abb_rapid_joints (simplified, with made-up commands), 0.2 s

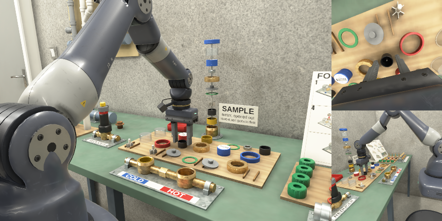R joints -7 54 67 0 59 7, 605 64 34, -1 -1 -100, 1 100 -1, 49. Torso joints 466. Base. Camera -89 -372 340, 79 57 -23, 58 -81 -4
MoveAbsJ [-6.8,54.2,67.2,-0.3,58.9,7.3], v10, fine, tool0;
g_MoveTo 48.9;
Set_torso [466.5];
Set_base [0.0,0.0,0.0];

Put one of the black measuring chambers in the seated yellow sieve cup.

MoveAbsJ [-6.8,54.2,67.2,-0.3,59.0,7.4], v10, fine, tool0;
g_MoveTo 27.9;
